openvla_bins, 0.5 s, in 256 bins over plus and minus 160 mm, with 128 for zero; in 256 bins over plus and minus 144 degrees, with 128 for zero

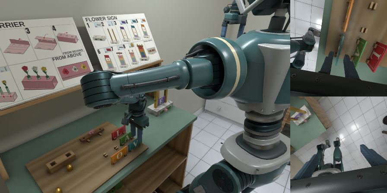R 446 -301 950, -1 88 47, 89 -20 40, 110. L -40 184 854, -1 88 47, -74 -33 59, 28. Base. Camera 639, 1 -88 -47

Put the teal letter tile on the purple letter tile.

128 128 128 128 128 128 255 127 141 134 128 128 128 65 128 128 128
